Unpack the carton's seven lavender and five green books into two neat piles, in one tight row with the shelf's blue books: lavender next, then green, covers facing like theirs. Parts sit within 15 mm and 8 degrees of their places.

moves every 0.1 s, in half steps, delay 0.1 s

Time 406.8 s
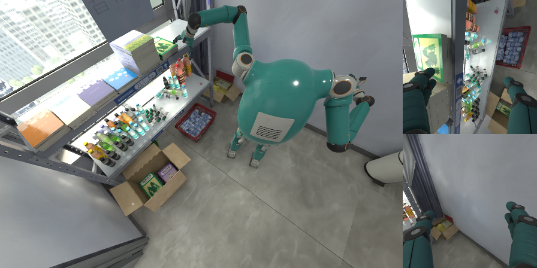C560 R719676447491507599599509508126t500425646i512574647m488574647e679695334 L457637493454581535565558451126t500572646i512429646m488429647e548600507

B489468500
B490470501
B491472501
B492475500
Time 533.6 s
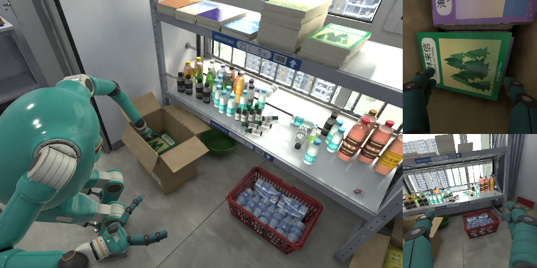C542 R460679345577508564563509423126t500425646i512574647m488574647e343692319 L407813563520596517427527437126t500572645i512429647m488429647e368687548

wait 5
L498500500
hold
hold
hold
L498514498498500502500t500495500i500504500m500504500
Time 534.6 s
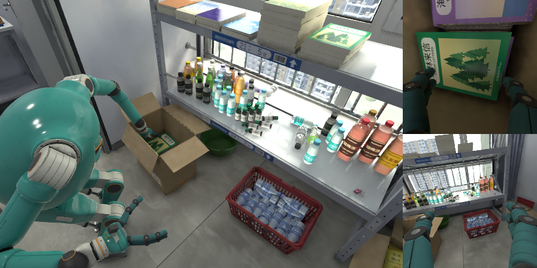C542 R460679345577508564563509423126t500425646i512574647m488574647e343692319 L407813563520596517427527437126t500572645i512429647m488429647e368687548

L494530495496500504500
L493534493496500504500i500504500m500504500
L494532495496500504500t500497501
L494534495497500506500t500488503i500509502m500509502
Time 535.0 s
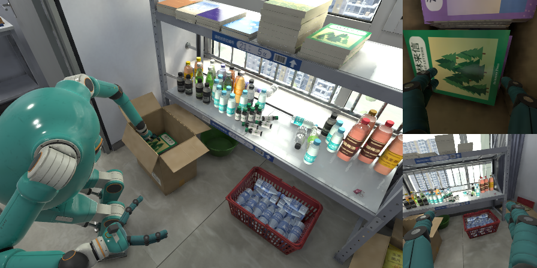C542 R460679345577508564563509423126t500425646i512574647m488574647e343692319 L405819562518597515426523436117t500567646i512433647m488434647e372690545

L496530496496500504500t500497501i500502500m500502500
L502516500498500502500t500491502i500508502m500508502
Lt500506498i500496499m500496499
Lt500506498
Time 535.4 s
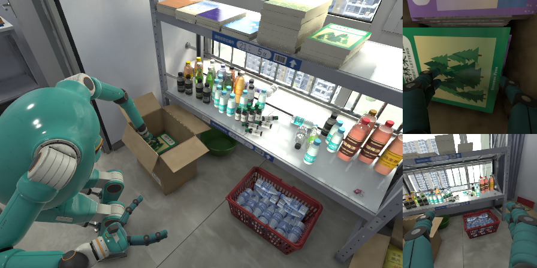C542 R460679345577508564563509423126t500425646i512574647m488574647e343692319 L404824561515598513426520436106t500562647i512439648m488439648e380695540

Lt500507497i500495498
L498504500t500503499
L496512500t500499500
L502518502502500498500t500499501
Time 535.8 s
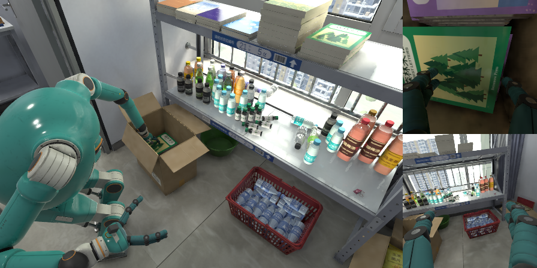C542 R460679345577508564563509423126t500425646i512574647m488574647e343692319 L404825561515598513426520436117t500569645i512434647m488435647e381695540

L510514505504500496500
L509508509504500496500
L513502513504500496500
L519500514506500496500t500498500
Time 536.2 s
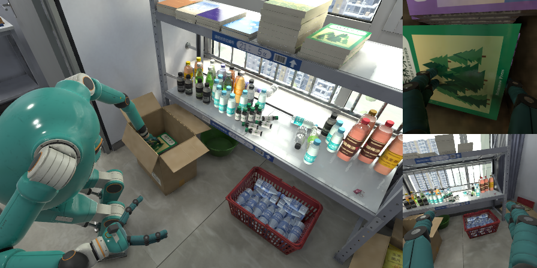C542 R460679345577508564563509423126t500425646i512574647m488574647e343692319 L406828563518597515426523436119t500570645i512434646m488434647e383699535

L521498516505500494500
L519498516503500494500t500493501
L521496516503500494500t500491502
L524494518506500496500t500487503
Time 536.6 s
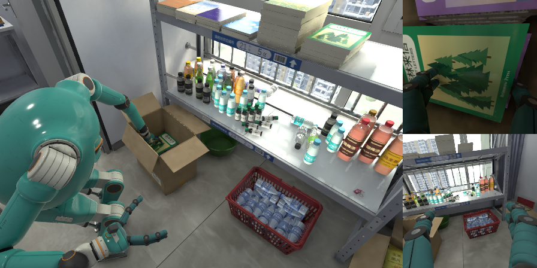C542 R460679345577508564563509423126t500425646i512574647m488574647e343692319 L408828565520596517427526437125t500577642i512434646m488434647e383700534

L519496516506500496500t500483505
Lt500479506
L517494513t500475507
L517492513t500473508
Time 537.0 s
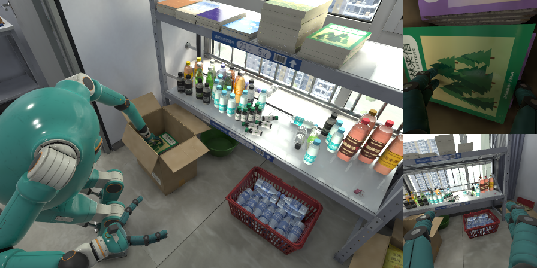C542 R460679345577508564563509423126t500425646i512574647m488574647e343692319 L409828565520596518427527438126t500580640i512434646m488434647e383701533

Lt500470508
Lt500468508
Lt500467508
Lt500465507
